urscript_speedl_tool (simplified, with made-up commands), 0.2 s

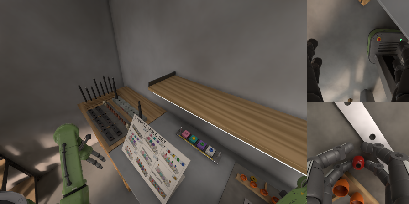R 583 722 80, 2 99 -14, -99 0 -12, 10, tips 18 -14 145, 18 12 144, -18 18 146, -18 -17 146. L -354 617 278, 0 100 0, 100 0 -7, 126, tips 18 74 147, 18 -74 147, -18 -74 147, -18 74 147. Base. Camera 755, 0 59 81, 100 0 0

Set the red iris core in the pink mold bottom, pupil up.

right: speedl(in_tool([0.000, 0.000, 0.000, 0.00, 0.00, 0.00]), a=5)
right: rq_move(255)
right: set_thumb([0.000, 0.009, -0.003])
right: set_index([0.000, -0.010, -0.002])
right: set_middle([0.000, -0.015, -0.005])
right: set_ring([0.000, 0.016, -0.007])
left: speedl(in_tool([0.000, 0.000, 0.000, 0.00, 0.00, 0.00]), a=5)
left: rq_move(0)
left: set_thumb([0.000, 0.000, 0.000])
left: set_index([0.000, 0.000, 0.000])
left: set_middle([0.000, 0.000, 0.000])
left: set_ring([0.000, 0.000, 0.000])
set_base([0.000, 0.000, 0.00])
